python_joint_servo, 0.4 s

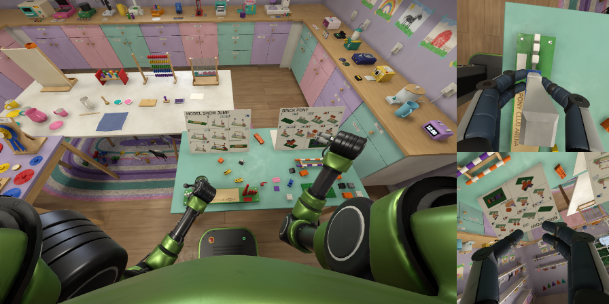R joints 31 3 135 160 92 86, 500 -460 1136, 73 -4 -68, 24 95 21, 29, tips 0 -23 145, 12 23 146, -12 23 147. L joints -32 -19 114 -35 -70 -149, 363 155 853, -3 30 -95, 100 2 -2, 18, tips 0 18 145, 12 -17 146, -12 -17 146. Torso joints 703. Base. Head -2 58. Camera 101 -4 1694, 53 -2 -85, -4 -100 0
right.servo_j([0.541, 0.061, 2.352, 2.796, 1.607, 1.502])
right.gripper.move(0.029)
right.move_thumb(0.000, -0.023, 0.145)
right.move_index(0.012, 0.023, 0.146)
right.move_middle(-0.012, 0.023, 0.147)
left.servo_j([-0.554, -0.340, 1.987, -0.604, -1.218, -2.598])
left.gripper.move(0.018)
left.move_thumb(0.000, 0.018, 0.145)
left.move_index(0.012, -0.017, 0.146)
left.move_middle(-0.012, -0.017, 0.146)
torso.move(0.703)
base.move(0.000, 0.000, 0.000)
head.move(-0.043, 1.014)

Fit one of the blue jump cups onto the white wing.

right.servo_j([0.536, 0.064, 2.334, 2.787, 1.637, 1.483])
right.gripper.move(0.036)
right.move_thumb(0.000, -0.027, 0.145)
right.move_index(0.012, 0.026, 0.146)
right.move_middle(-0.012, 0.026, 0.147)
left.servo_j([-0.555, -0.340, 1.983, -0.605, -1.214, -2.594])
left.gripper.move(0.003)
left.move_thumb(0.000, 0.016, 0.145)
left.move_index(0.012, -0.014, 0.146)
left.move_middle(-0.012, -0.014, 0.146)
head.move(-0.046, 1.014)
